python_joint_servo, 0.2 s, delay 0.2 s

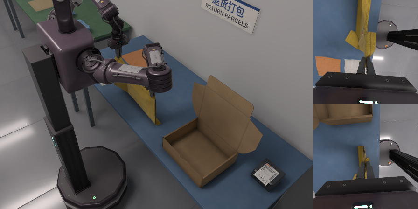R joints 115 63 -118 130 -78 4 -116, 366 -247 1065, 0 0 -100, -100 -1 0, 4. L joints 126 28 -108 128 -70 25 99, 347 69 1149, 0 0 -100, -100 -1 0, 4. Torso joints 850. Base. Camera -291 -1102 2042, 45 56 -70, 80 -60 4
right.servo_j([2.000, 1.104, -2.060, 2.261, -1.369, 0.077, -2.032])
right.gripper.move(0.004)
left.servo_j([2.208, 0.491, -1.893, 2.231, -1.214, 0.433, 1.736])
left.gripper.move(0.004)
torso.move(0.850)
base.move(0.000, 0.000, 0.000)

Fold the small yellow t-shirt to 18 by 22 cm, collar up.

right.servo_j([2.248, 1.075, -2.135, 2.311, -1.403, 0.250, -1.973])
right.gripper.move(0.006)
left.servo_j([2.374, 0.511, -1.882, 2.217, -1.216, 0.611, 1.716])
left.gripper.move(0.000)
torso.move(0.849)
